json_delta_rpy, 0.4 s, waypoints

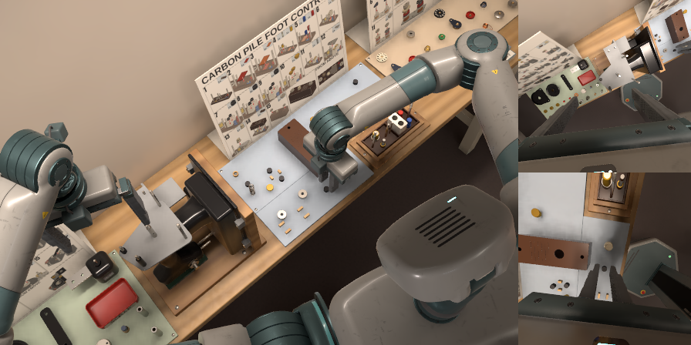R 457 -9 39, 0 0 -100, -94 -35 0, 25. L 361 452 400, 0 0 -100, 0 -100 0, 128. Base. Camera -54 238 1260, 44 -7 -90, -33 -94 -9

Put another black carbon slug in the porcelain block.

{"right": {"position": {"x": -2.8, "y": 5.7, "z": -22.0}, "rotation": {"roll": 0.3, "pitch": 0.0, "yaw": 0.0}}, "left": {"position": {"x": -0.1, "y": -0.5, "z": 0.3}, "rotation": {"roll": 0.1, "pitch": -0.1, "yaw": 0.0}}}
